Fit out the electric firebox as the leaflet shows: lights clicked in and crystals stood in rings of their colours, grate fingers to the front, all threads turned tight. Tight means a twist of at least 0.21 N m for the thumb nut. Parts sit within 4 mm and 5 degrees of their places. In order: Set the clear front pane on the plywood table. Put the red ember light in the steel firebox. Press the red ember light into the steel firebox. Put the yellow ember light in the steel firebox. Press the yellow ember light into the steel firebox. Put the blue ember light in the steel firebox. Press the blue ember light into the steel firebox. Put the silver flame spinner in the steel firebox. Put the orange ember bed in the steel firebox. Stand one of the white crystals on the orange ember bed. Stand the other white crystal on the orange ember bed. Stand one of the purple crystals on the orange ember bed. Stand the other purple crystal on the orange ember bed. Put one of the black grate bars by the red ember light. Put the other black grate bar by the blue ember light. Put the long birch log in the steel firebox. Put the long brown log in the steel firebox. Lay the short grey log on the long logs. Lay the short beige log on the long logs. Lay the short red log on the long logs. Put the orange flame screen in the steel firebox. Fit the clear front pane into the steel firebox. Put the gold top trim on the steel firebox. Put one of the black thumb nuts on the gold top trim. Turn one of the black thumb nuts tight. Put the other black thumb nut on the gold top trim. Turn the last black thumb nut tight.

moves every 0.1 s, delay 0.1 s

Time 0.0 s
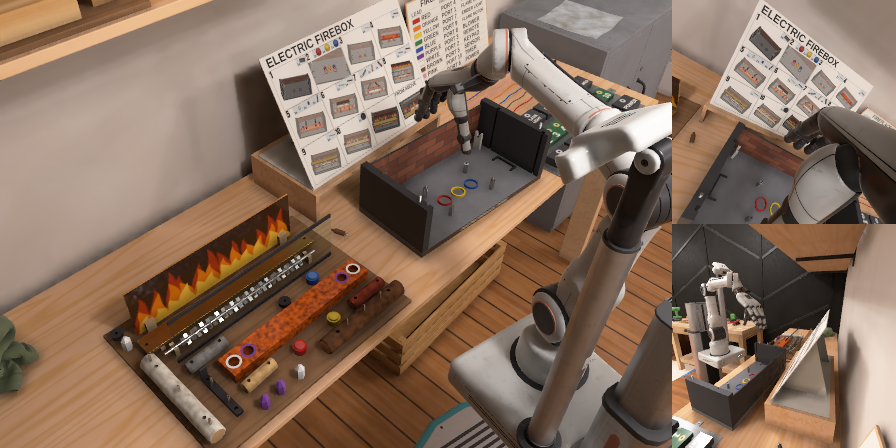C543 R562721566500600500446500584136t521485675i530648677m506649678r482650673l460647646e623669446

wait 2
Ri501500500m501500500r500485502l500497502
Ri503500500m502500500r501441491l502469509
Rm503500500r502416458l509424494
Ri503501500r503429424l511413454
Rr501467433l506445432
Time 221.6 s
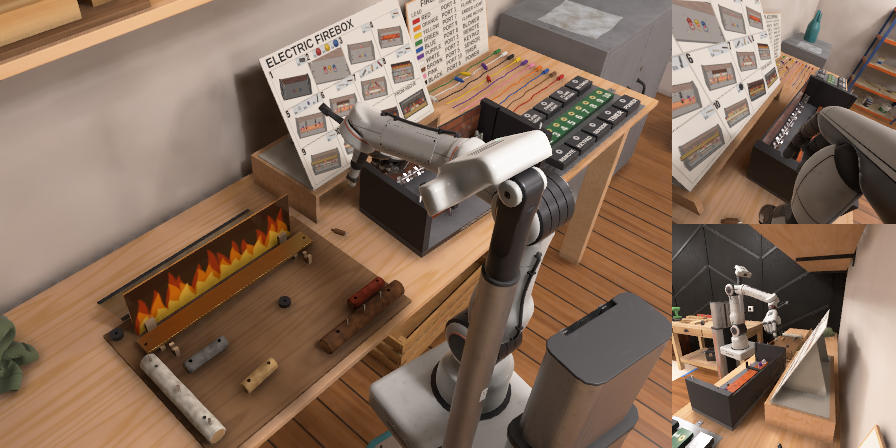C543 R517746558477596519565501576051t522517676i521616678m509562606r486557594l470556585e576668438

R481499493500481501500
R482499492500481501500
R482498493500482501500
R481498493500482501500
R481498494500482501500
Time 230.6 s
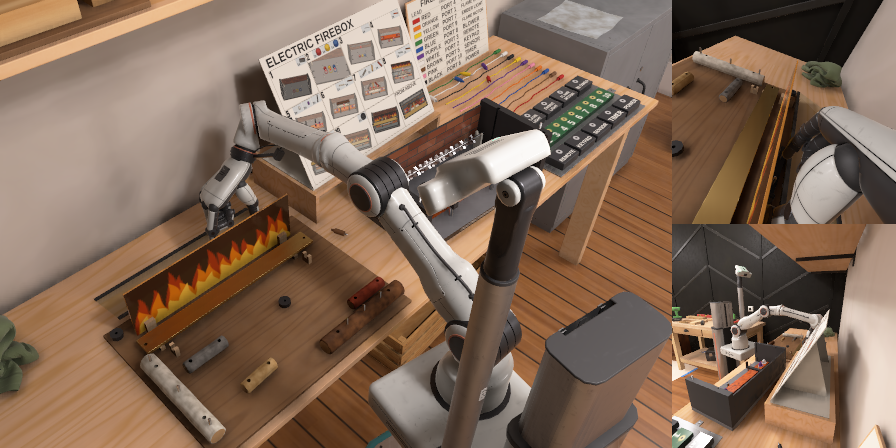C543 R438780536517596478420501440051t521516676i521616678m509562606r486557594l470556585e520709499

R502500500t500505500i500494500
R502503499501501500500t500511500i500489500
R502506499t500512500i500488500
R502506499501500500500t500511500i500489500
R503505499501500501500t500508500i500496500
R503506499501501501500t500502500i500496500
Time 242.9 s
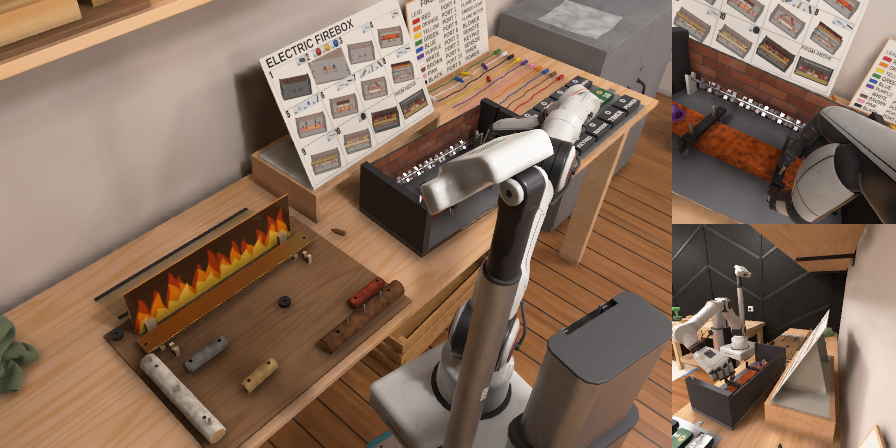C543 R609779603478596485437498577016t521542676i522594678m509564589r485561580l469559572e601695501

R499500499t501511497i502486496
Rt500504499i500495499
Rt500499500i500501500
Rt500499500i500502500
Rt500498500i500502500
Rt500498500i500502500
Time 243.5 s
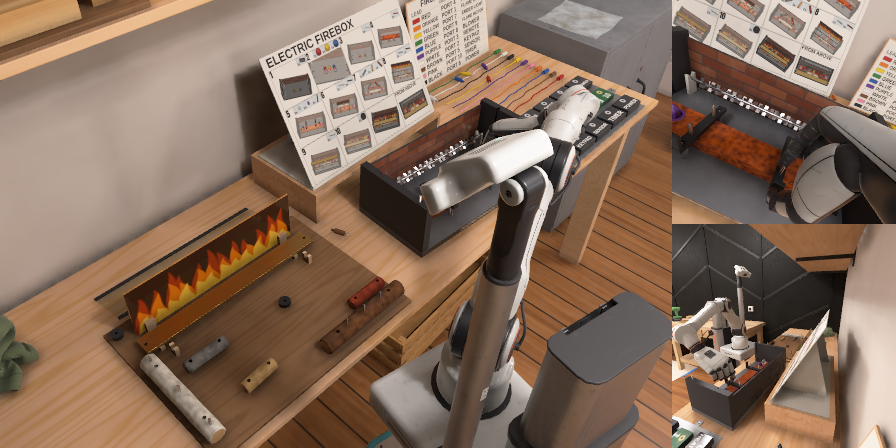C543 R609780603478596485437498577019t521540676i522596678m509564589r485561580l469559572e601695501

Rt500494500i500505500m500499503r500499502l500499502
Ri500504500m500499508r500498506l500499504
Ri500502500m500499508r500498505l500498504
Rm500500509r500498509l501498507
R500497499m500500508l501498506
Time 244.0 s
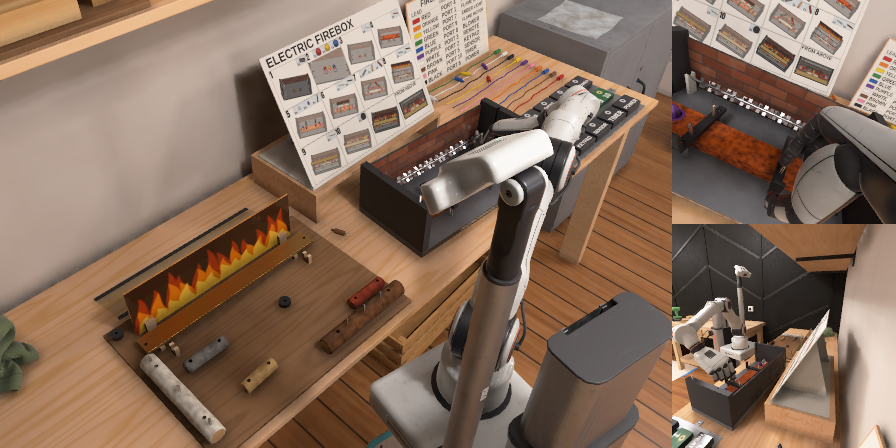C543 R609780603478596485437498577026t521534676i522601678m509562597r486559585l468557577e601695501

R500491499t500499500m500500507r500499507l501500504
R500483499m500500503r500500503l501500502
R500476499m500500502r500500503l501500502
R500475498
R500484498l500499502
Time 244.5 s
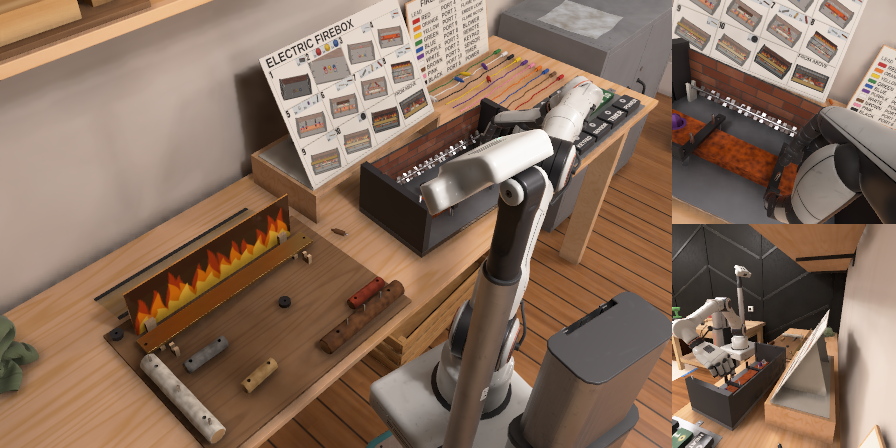C543 R609772603478597486437497577027t521533676i522601678m509562605r486557593l470556583e600694500

R499494499
hold
Rl501500500
hold
Rt500495502i500507502m499500506
Rt500480503i501520503m498503527
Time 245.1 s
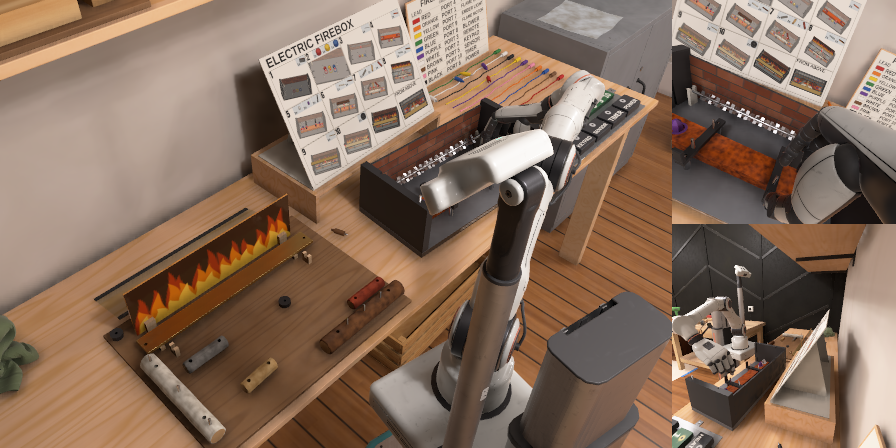C543 R609769603478596485437498577027t521533676i522601678m509562605r486557594l470555584e600693499

Rt501469502i504535501m497531559
Rt501460497i510538497m497575563
Rt500470496i507523497m500573542
Ri507513497m503555512
Rm503524501
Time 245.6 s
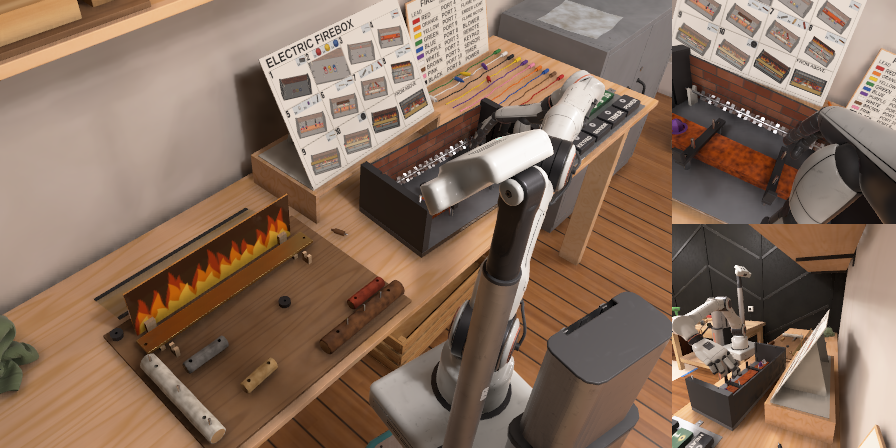C543 R609769603478596485437498577131t521487676i530645678m506633678r486557594l470555584e600693499

Ri503503499m502511499
hold
R500496499t500502501i501494501m500498500
R499483498t500508501i500489501m500491500
R497468496500499500500t500512501i500485501m500488500
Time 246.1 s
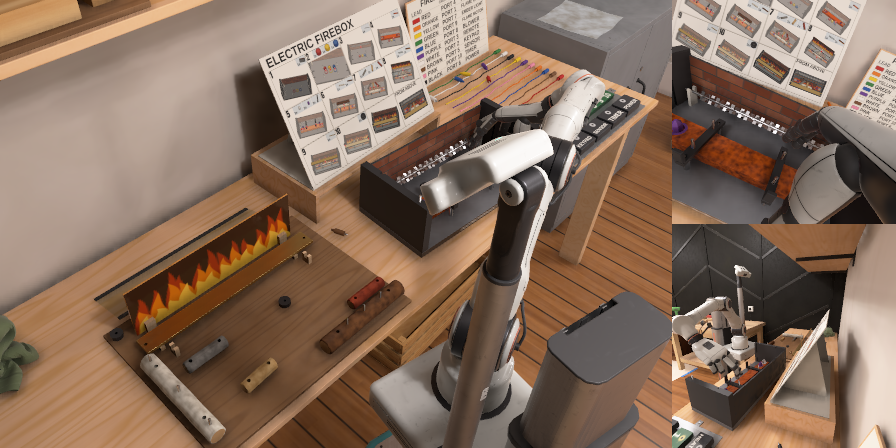C543 R609768602478596485437498577136t521485675i534644678m509648678r486557594l470555584e600693499

R490458491500498500500t501513501i500488500m500488500
R483456485500496499500i500489500m500488500
R473461476501493499500i500489500m500488500
R466471470501491499500t500501498i500488500m500488500
R461484466500490499500t499501498i500488500m500488500
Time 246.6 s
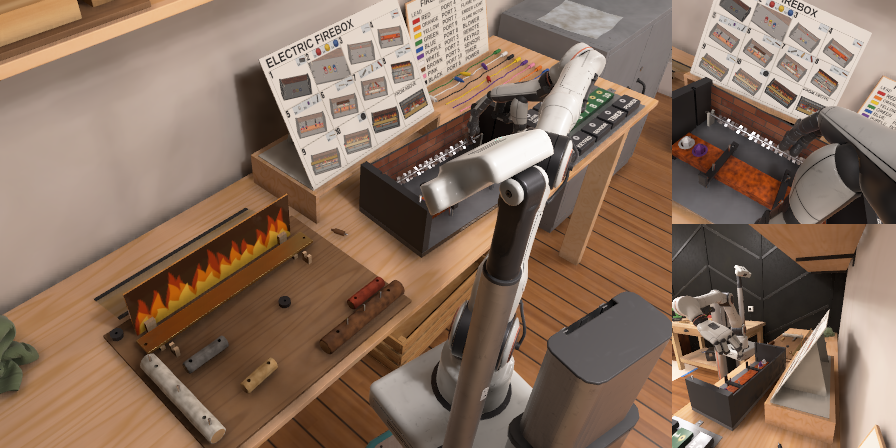C543 R600748594481597485431497572103t522501678i534624678m509627678r486557594l470555584e595686492

R459492465500490499500t499508499i500488500m500488500
R458497464500490500500t500512500i500488500m500488500
R458500463500489500500t500512500i500488500m500488500
R458502463500489500500t500512500i500495500m500488500
R459502464500490500500t500512500i500495500m500495500
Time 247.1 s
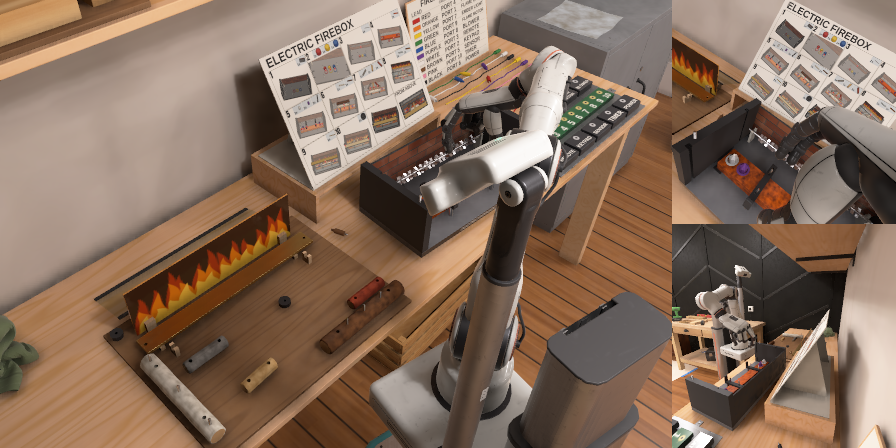C543 R579745575486598485418497558072t521513677i534605678m509608678r486557594l470555584e583675476

R458502463500490499500t500511500i500497500m500495500
R459502464500489499500t500511500m500497500
R459502464500489500500t501500500m500499500
R458502463500490500500t501508499i500494499m500495499r500500498l500500499
R458502462500490500500t500502500i500499500m500499500r500500499l500500501
